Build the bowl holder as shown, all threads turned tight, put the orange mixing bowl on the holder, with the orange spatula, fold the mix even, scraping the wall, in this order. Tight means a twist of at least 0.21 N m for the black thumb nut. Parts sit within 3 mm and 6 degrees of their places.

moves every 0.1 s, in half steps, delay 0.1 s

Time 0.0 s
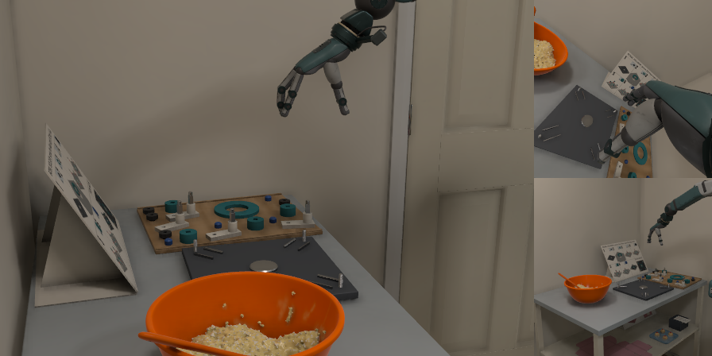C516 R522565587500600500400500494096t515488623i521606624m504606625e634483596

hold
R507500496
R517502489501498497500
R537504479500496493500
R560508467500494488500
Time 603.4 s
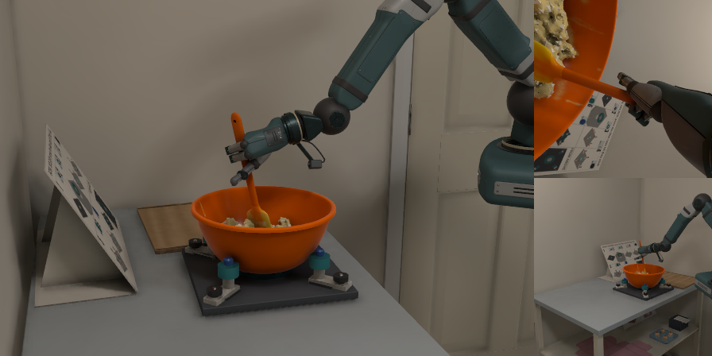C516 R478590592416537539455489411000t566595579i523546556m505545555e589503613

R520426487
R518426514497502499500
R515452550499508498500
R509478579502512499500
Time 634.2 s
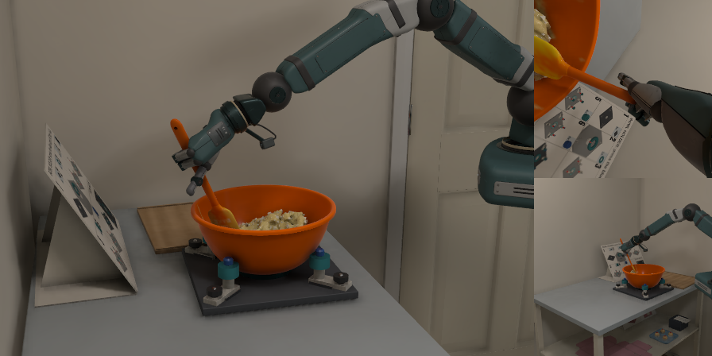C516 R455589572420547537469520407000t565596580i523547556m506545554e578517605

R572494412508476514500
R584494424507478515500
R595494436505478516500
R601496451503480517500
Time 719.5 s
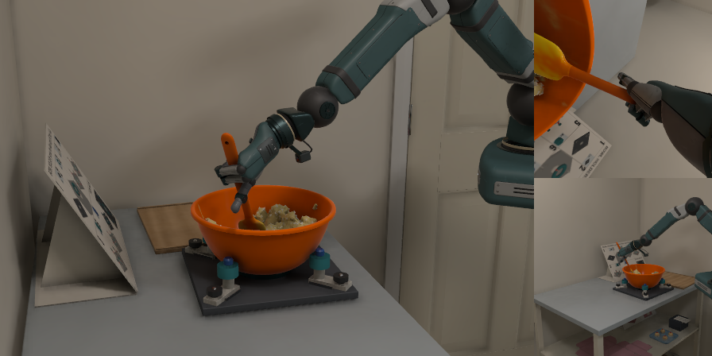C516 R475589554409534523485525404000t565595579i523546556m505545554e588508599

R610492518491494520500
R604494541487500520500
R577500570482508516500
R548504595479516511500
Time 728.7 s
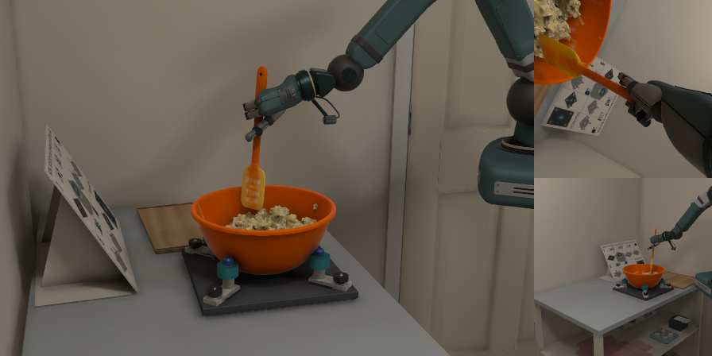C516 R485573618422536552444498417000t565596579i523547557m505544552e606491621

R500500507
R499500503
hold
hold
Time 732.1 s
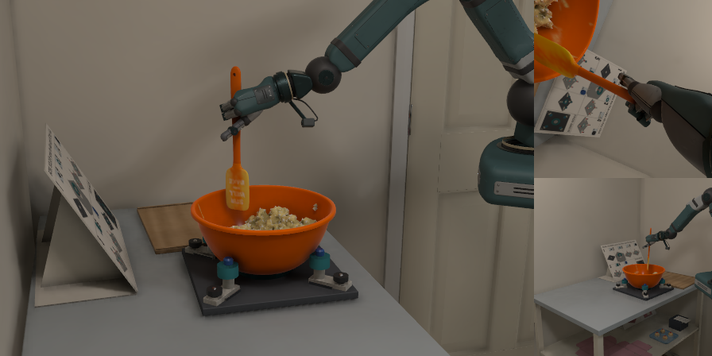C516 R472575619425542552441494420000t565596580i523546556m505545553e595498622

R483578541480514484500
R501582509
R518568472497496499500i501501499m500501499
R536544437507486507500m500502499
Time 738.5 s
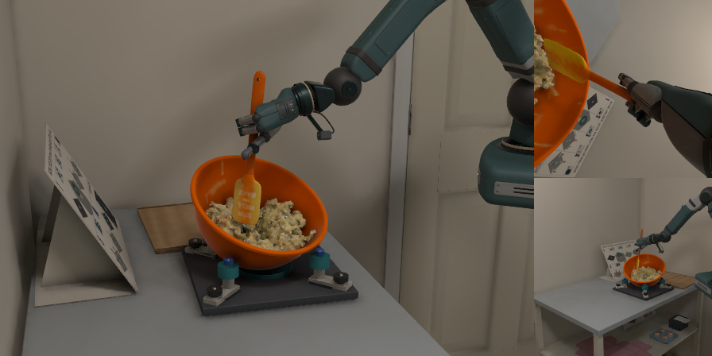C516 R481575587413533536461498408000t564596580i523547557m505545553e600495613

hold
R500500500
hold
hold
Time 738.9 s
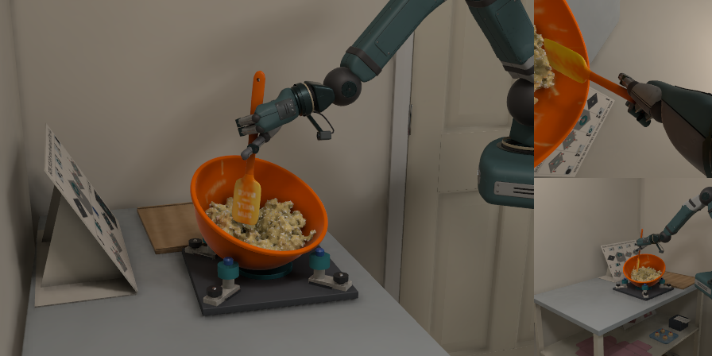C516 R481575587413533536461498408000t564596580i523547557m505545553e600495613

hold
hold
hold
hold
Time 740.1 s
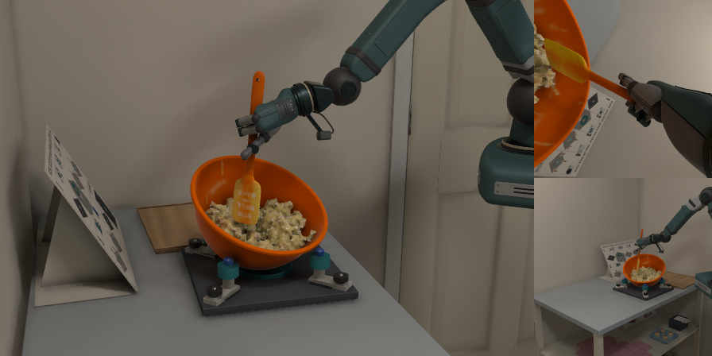C516 R481575587414534537460498408000t564596580i523547557m505545553e600495613

R480508550490516476500
R478508556487518472500
R478510559486518471500
R479510560486520471500
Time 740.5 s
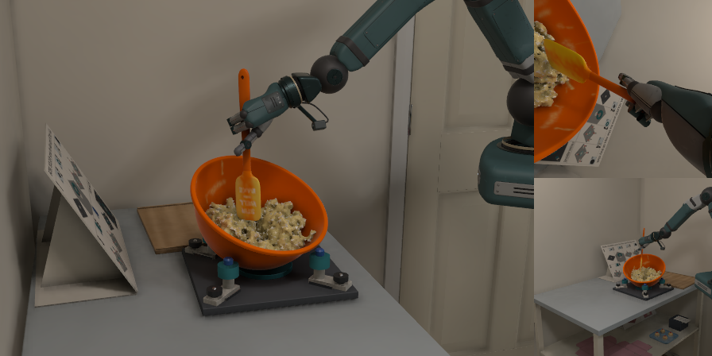C516 R478578597424550542451499413000t564596580i523547557m505545553e599495616

R478510559487520472500
R477510557487520472500
R478512556487520472500
R480512548487520472500
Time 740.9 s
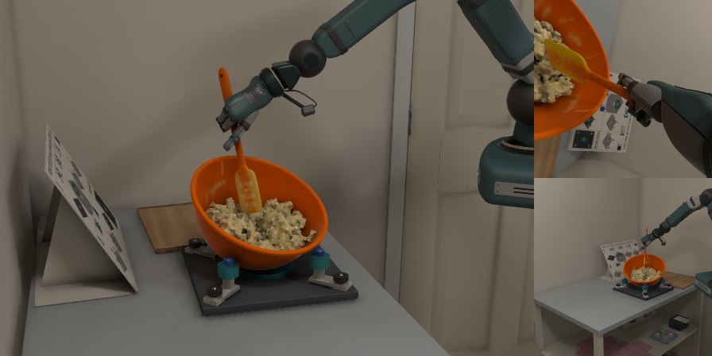C516 R474581609443568547439503421000t564596580i523547557m505545553e595498619

R481514538487520472500
R482516532487520472500
R483516529489518474500
R485516526491516478500
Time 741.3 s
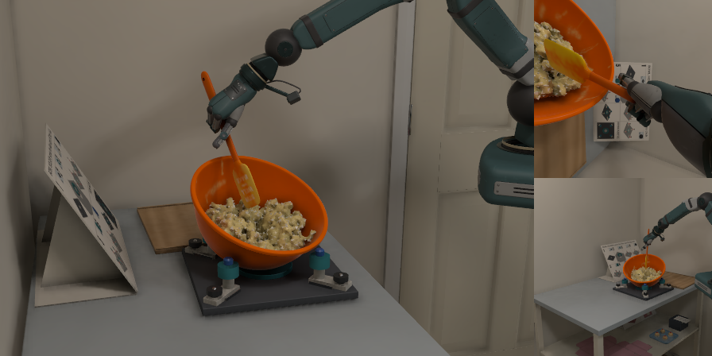C516 R471584618465581547429510430000t564596580i523547557m505545553e588503621

R488516522494514483500
R490516518494510487500
R491516515495508489500
R493516511497506492500
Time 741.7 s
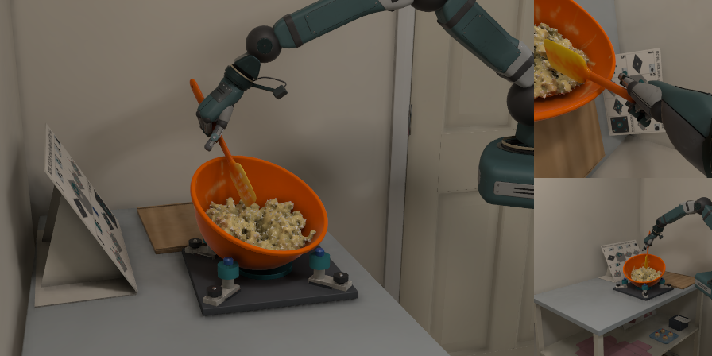C516 R468589623482588545424517437000t564596580i523547557m505545553e581510623

R494516509499504494500
R496516505499502494500
R496518505499502494500
R495520508500504496500
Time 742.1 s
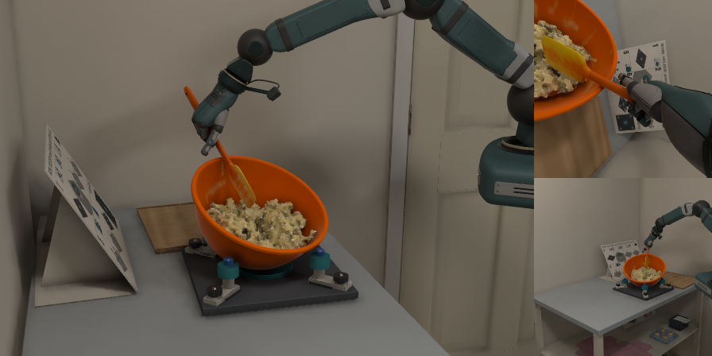C516 R467592624488589544423520439000t564596580i523547557m505545553e578513623

R496520509500504496500
R498518508499504494500
R498520508499502494500
R496522509499502494500
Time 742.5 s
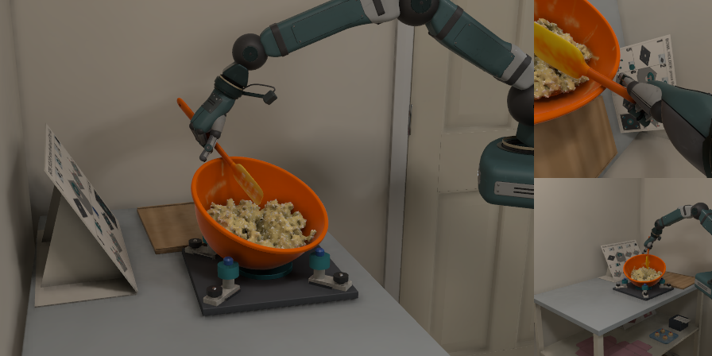C516 R467595625493590543423522441000t564596579i523547556m505545553e576516624

R496524509499504494500
R497524511499504494500
R497522511499502494500
R499522510500502493500
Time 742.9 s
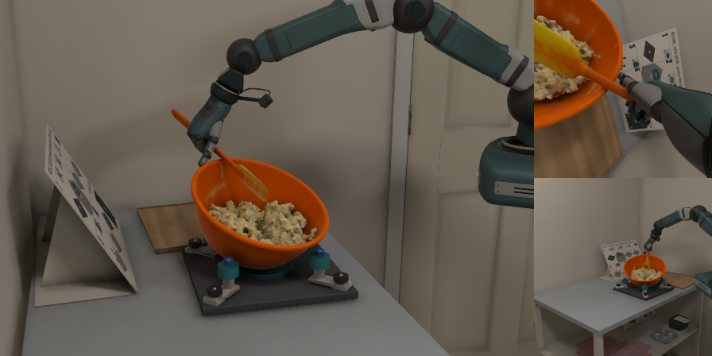C516 R467599625498591542422525443000t564596579i523546556m505545554e573520624

R497522511500502496500
R497518511501502497500
hold
hold
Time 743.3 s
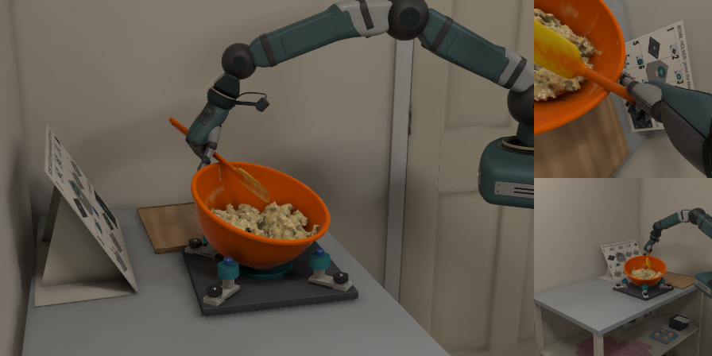C516 R467602625503591541422528444000t564596579i523546556m505545554e571523624

hold
hold
hold
hold
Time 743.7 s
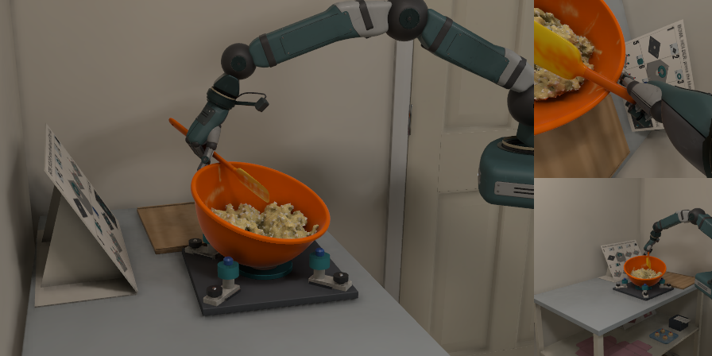C516 R467602626503591541422528444000t565596579i523546556m505545554e571523624

hold
hold
hold
R500504507
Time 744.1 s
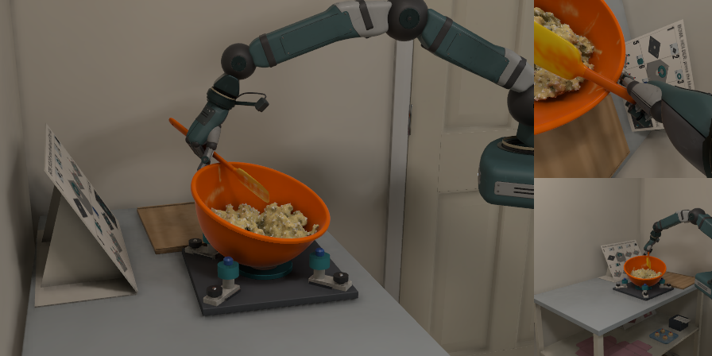C516 R467602626503591542422528444000t565596579i523546556m505545554e571523624

hold
hold
hold
hold
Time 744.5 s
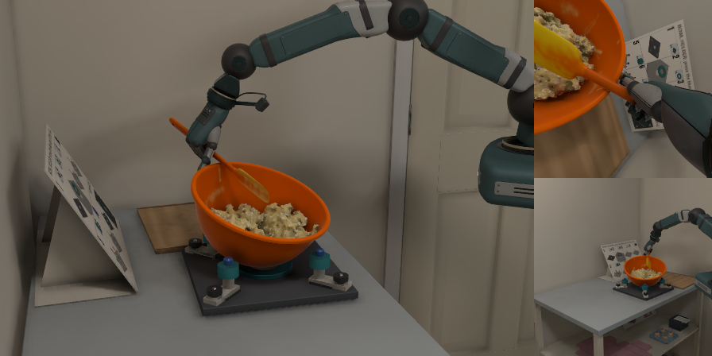C516 R467602626503591542422528444000t565596579i523546556m505545554e571523624

hold
hold
R500510507
R500514504
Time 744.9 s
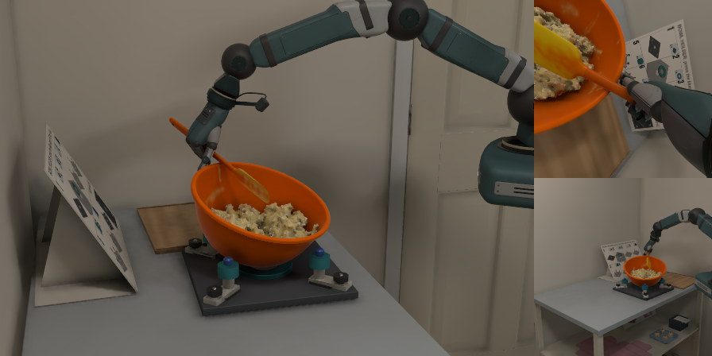C516 R467602626503591542422528444000t565596579i523546556m505545554e571523624

R502520503
R502522503
R501522506
R501520506501498502500
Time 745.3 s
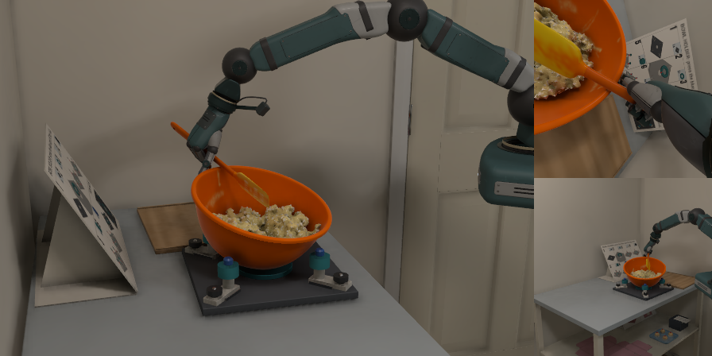C516 R467605625503591541422528444000t564596579i523546556m505545554e571523624

R503524505
R504526507
R504528510
R505528511
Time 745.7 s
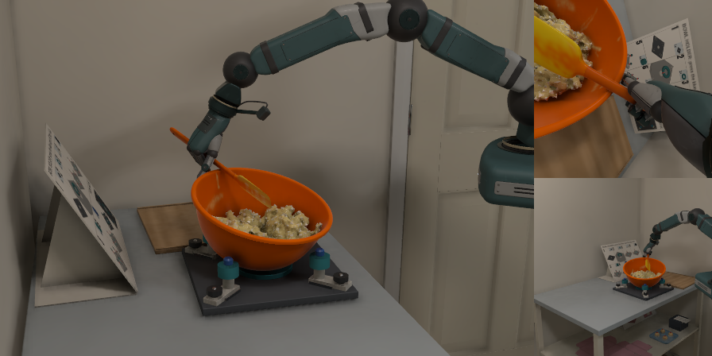C516 R467606624503591541422527444000t562598578i523546556m505545554e571524623

hold
R504518514
hold
hold
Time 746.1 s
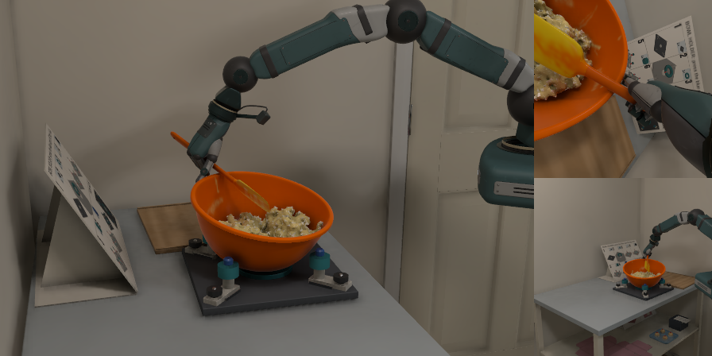C516 R467609624504591540421528445000t559599578i523546556m505545554e570524623

hold
hold
hold
hold
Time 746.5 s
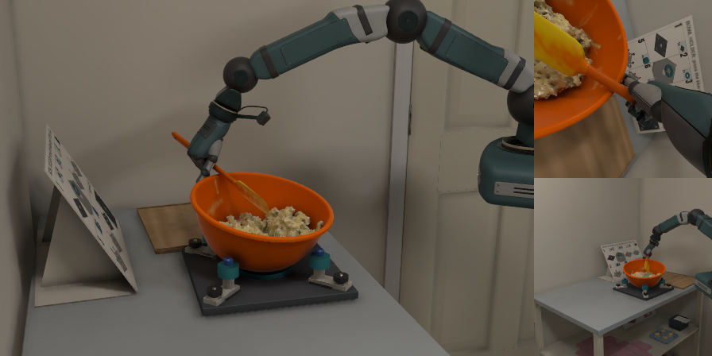C516 R468609624503591541421528445000t559599578i523547556m505545554e570524624

hold
hold
R504514510
R504520510
R504526510
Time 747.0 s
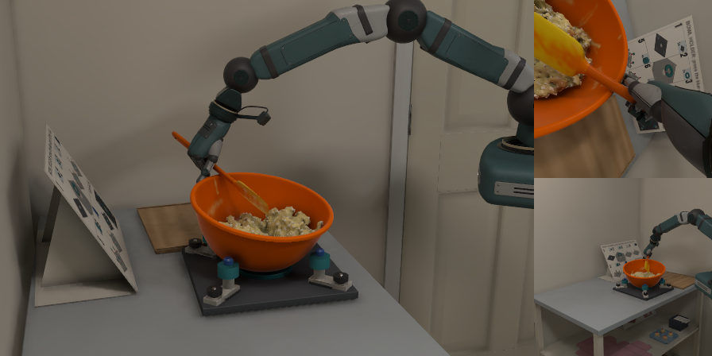C516 R468609624503591541421527445000t560599578i523547556m505545554e570524624

R504530510
R504530510
R505530511
R505532511
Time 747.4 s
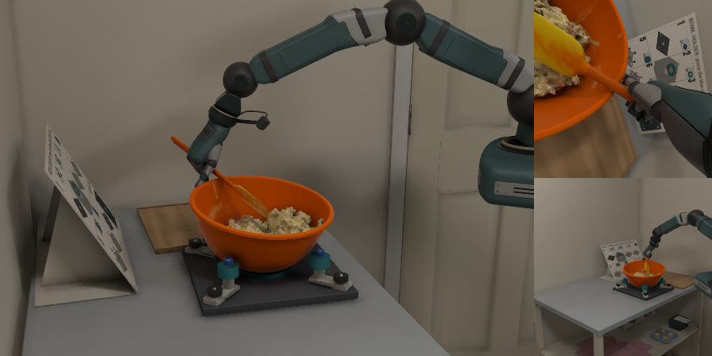C516 R467612624503591540421527445000t558600577i523547556m505545554e570526624

R504532514
R505530516
R501518513
hold
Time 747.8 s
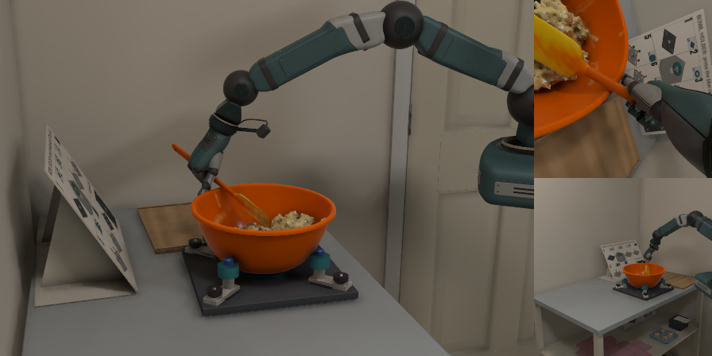C516 R468616624503591541422528445000t561598578i523547556m505545554e569527624

hold
R501506509
hold
hold
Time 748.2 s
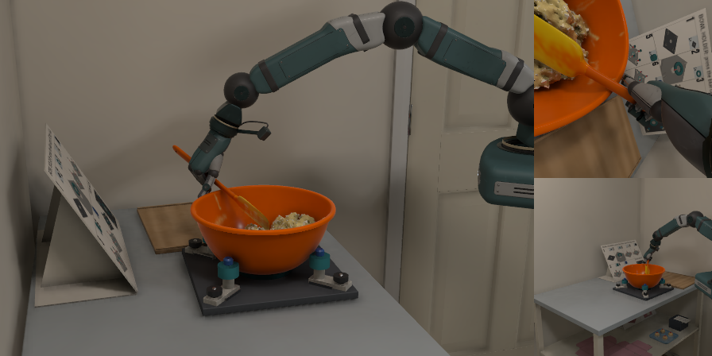C516 R468617625503591541422528444000t561598578i523547556m505545554e569528624

hold
hold
hold
hold
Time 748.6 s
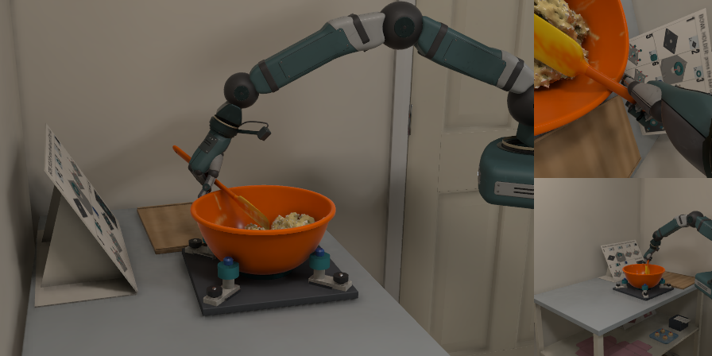C516 R468617625503591541422528444000t561598578i523547556m505545554e569528624

hold
hold
hold
hold
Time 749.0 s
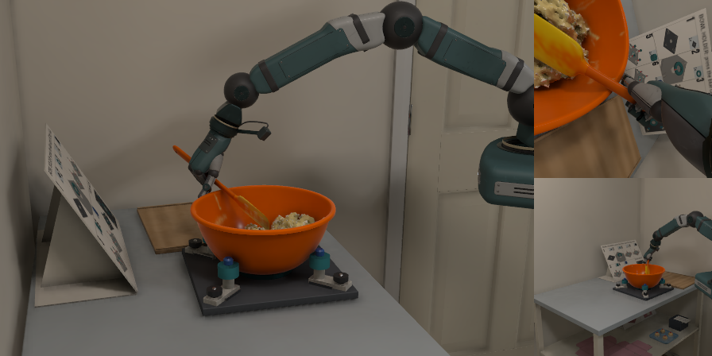C516 R468617625503591541422528444000t561598578i523547556m505545554e569528624

hold
hold
hold
hold
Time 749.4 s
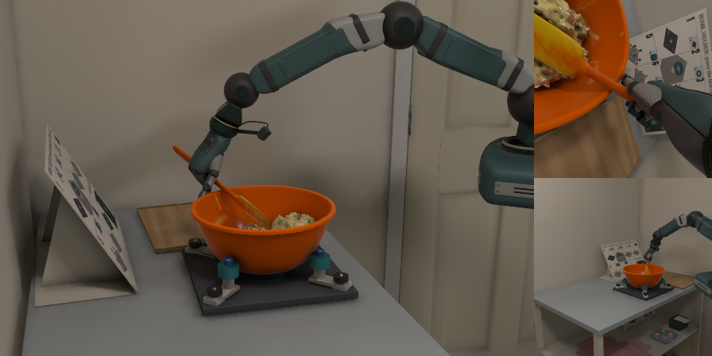C516 R468617625503591541422528444000t561598578i523547556m505545554e569527624

hold
hold
hold
hold
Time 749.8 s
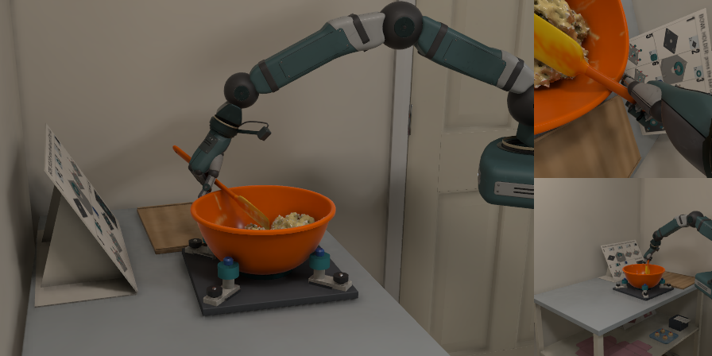C516 R468617625503591541422528444000t561598578i523547556m505545554e569527624

hold
hold
hold
hold
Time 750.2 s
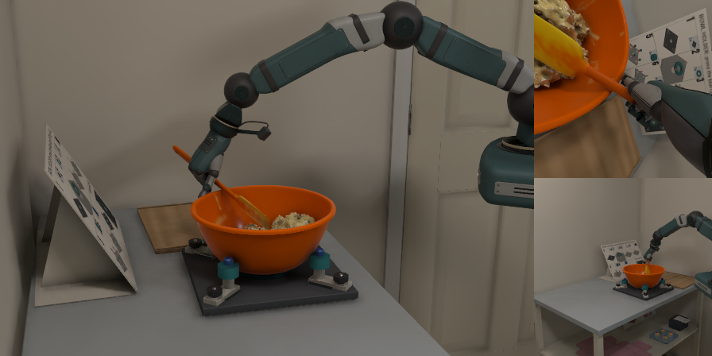C516 R468617625503591541422528444000t561598578i523547556m505545554e569527624

hold
hold
hold
hold
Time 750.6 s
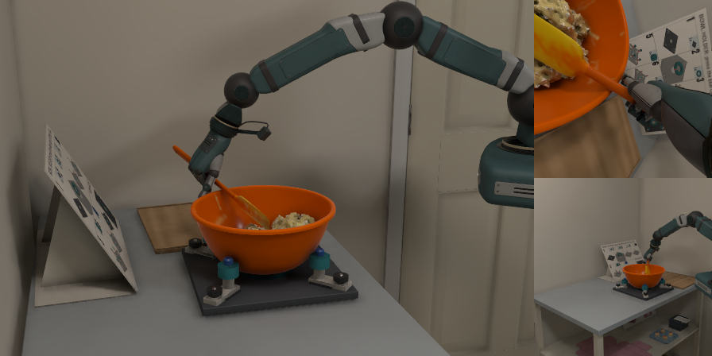C516 R468617625503591541422528444000t561598578i523547556m505545554e569527624

hold
hold
hold
hold
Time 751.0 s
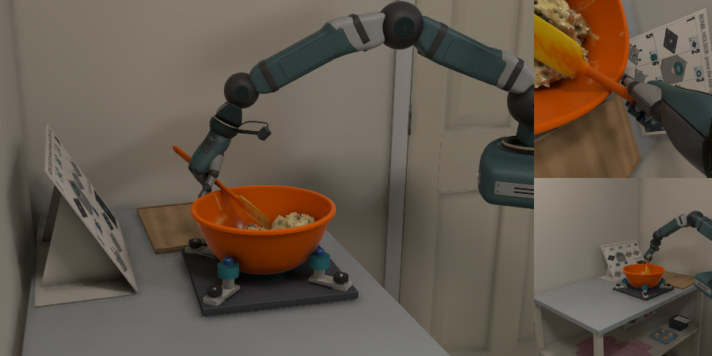C516 R468617625503591541422528444000t561598578i523547556m505545554e569527624

hold
hold
hold
hold
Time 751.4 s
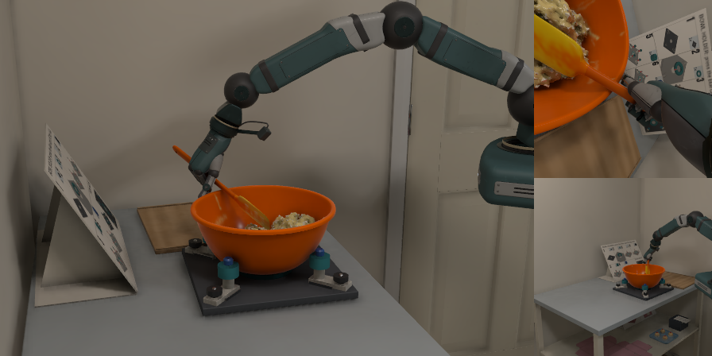C516 R468617625503591541422528444000t561598578i523547556m505545554e569527624

hold
hold
hold
hold
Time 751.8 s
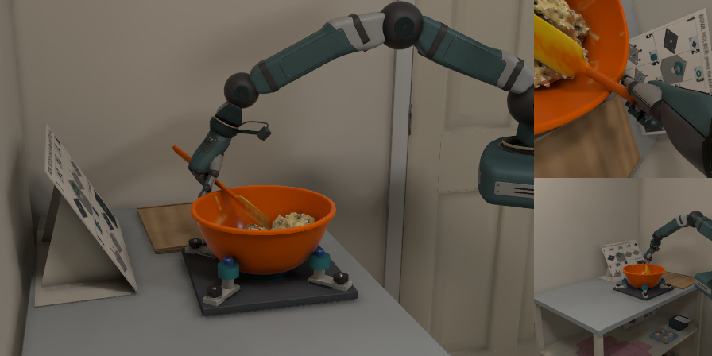C516 R468617625503591541422528444000t561598578i523547556m505545554e569527624

hold
hold
hold
hold
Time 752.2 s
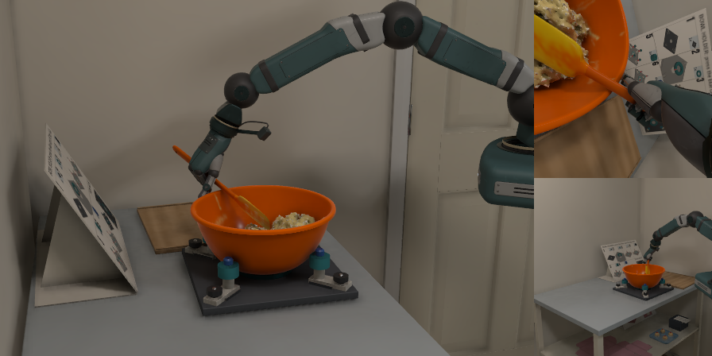C516 R468617625503591541422528444000t561598578i523547556m505545554e569527624

hold
R500506507
hold
hold
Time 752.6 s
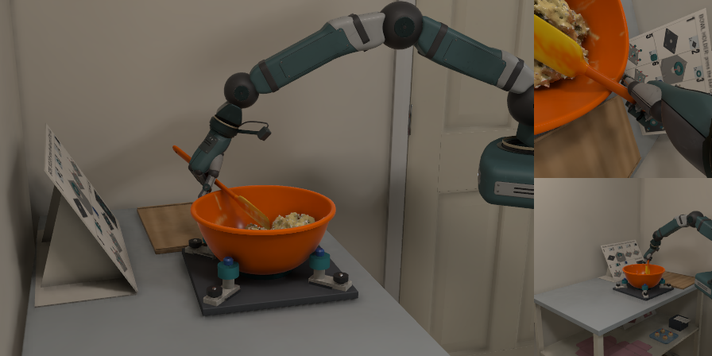C516 R468617625503591541422528444000t561598579i523547556m505545554e569528624

hold
hold
hold
hold
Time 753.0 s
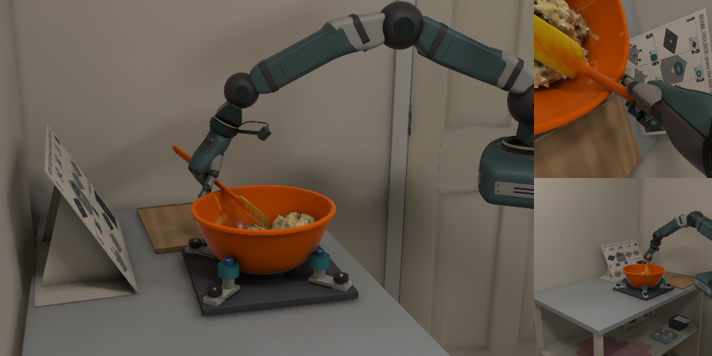C516 R468617625503591541422528444000t561598579i523547556m505545554e569528624

hold
hold
hold
hold
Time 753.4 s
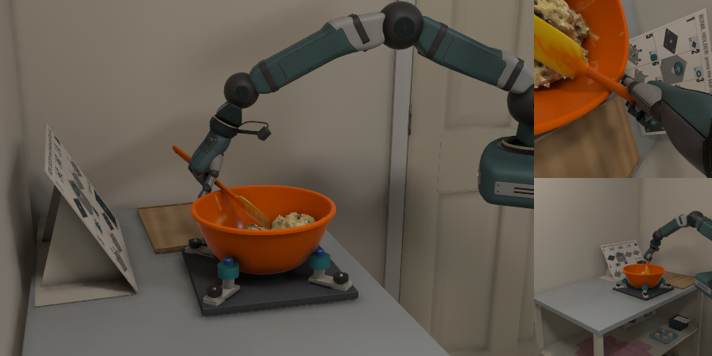C516 R468617625503591541422528444000t561598579i523547556m505545554e569528624

hold
hold
hold
hold
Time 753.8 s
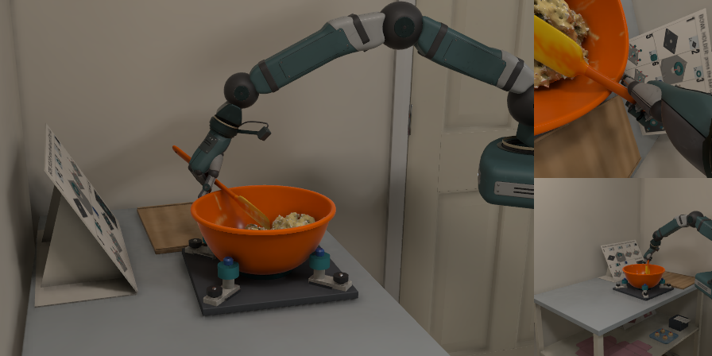C516 R468617625503591541422528444000t561598579i523547556m505545554e569528624

hold
hold
hold
hold
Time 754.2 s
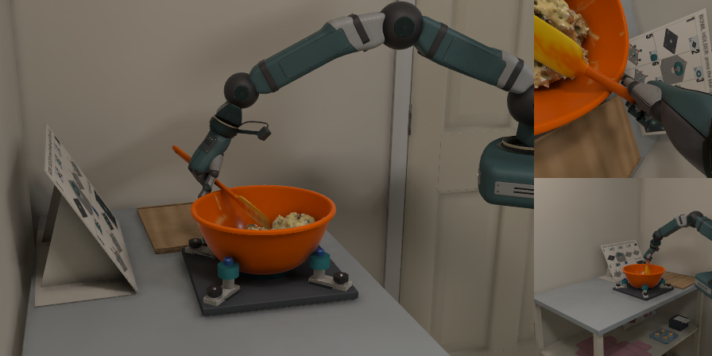C516 R468617625503591541422528444000t561598579i523547556m505545554e569528624

hold
hold
hold
hold
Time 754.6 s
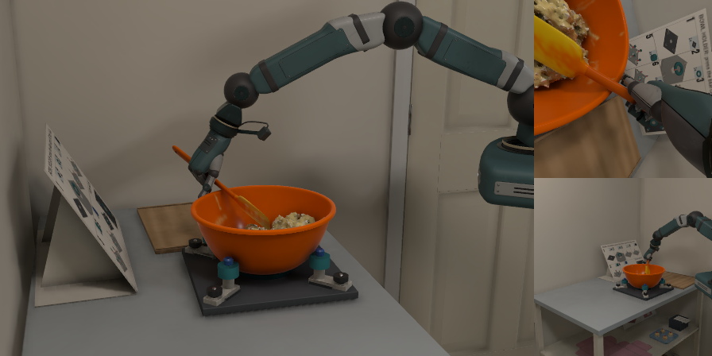C516 R468617625503591541422528444000t561598579i523547556m505545554e569528624

hold
hold
hold
hold
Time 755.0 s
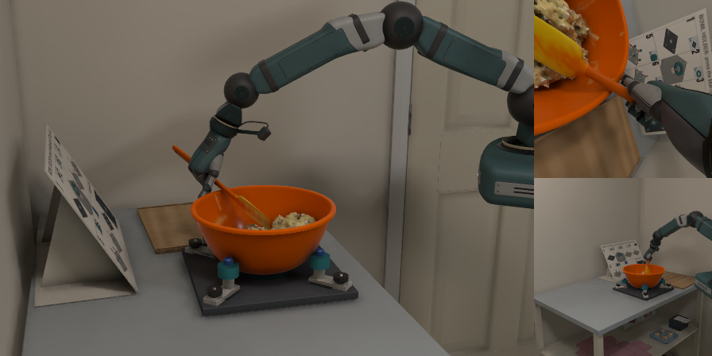C516 R468617625503591541422528444000t561598579i523547556m505545554e569528624

hold
hold
hold
R500494507
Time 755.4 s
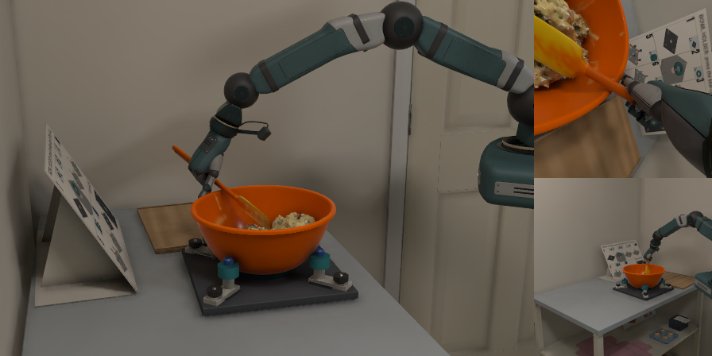C516 R468617625503591541422528444000t561598579i523547556m505545554e569528624

R500482507
R501468506502498503500
R501458502501496506500
R502456492502494515500
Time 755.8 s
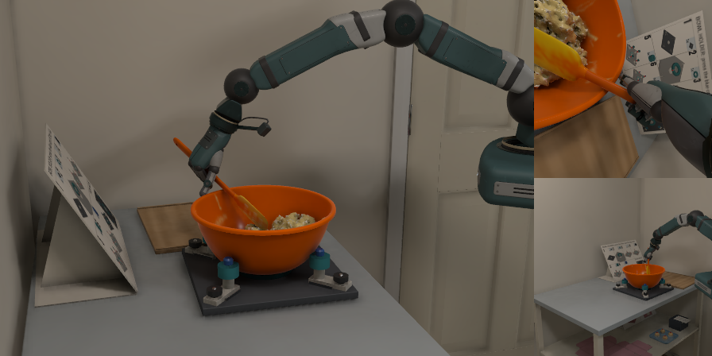C516 R468614625502591542422527444000t564596579i523547556m505545553e570526624

R502460485502494522500
R504464481502492529500
R503466479502492534500
R504466476502492534500
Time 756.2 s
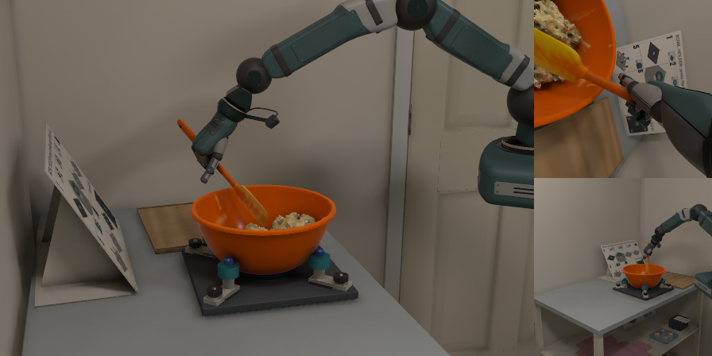C516 R467606623487589543421517440000t564596579i523547556m505545553e576516623

R503466475504490533500
R505468473506488532500
R505470471506488532500
R508472467509486530500
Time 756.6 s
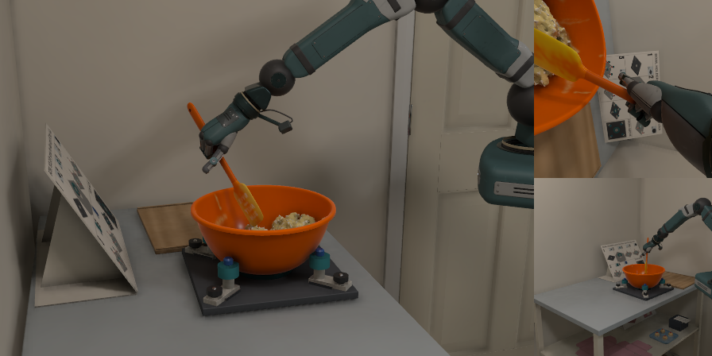C516 R467598618463582543424499435000t564596579i523547556m505545553e583508621

R507472462513482528500
R505474459514482526500
R505476459516482525500
R507474458519482526500
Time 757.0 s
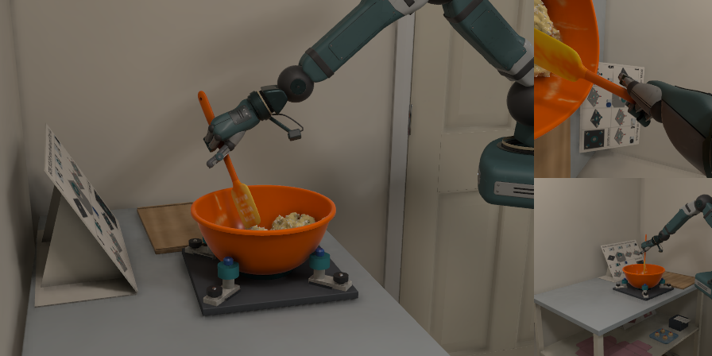C516 R468592611442568544433490426000t564596579i523547556m505545553e587504619

R507474458519482526500
R509482454518484524500
R512488455518484524500
R515498453519484523500
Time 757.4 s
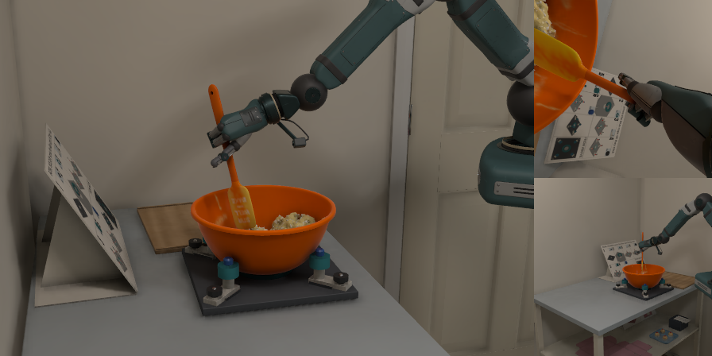C516 R469586601423548543446489416000t564596579i523547556m505545553e589503615

R517504452523484521500
R517512456521486518500
R515518464516488514500
R508524479508494509500
